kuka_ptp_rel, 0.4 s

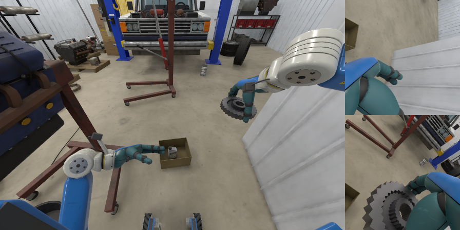R joints 94 97 -69 136 -98 76 -116, 466 -241 1097, 2 -5 -100, 100 0 2, 96, tips 16 -15 121, 22 113 119, 4 112 122. L joints -10 10 5 142 79 -87 83, 342 56 985, -23 -97 12, -72 25 64, 96, tips 15 12 123, 21 -106 124, 4 -106 125. Torso joints 560. Base. Head 0 42. Camera 138 -3 1357, 74 0 -67, 0 -100 0

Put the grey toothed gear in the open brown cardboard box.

R: PTP_REL {A1 0.04, A2 0.08, A3 0.04, A4 0.10, A5 0.05, A6 0.02, A7 0.03}
L: PTP_REL {A1 -0.07, A2 0.00, A3 0.01, A4 0.09, A5 0.01, A6 0.00, A7 0.00}
SET_base({forward 119.7, left -10.6, turn_left 3.32})
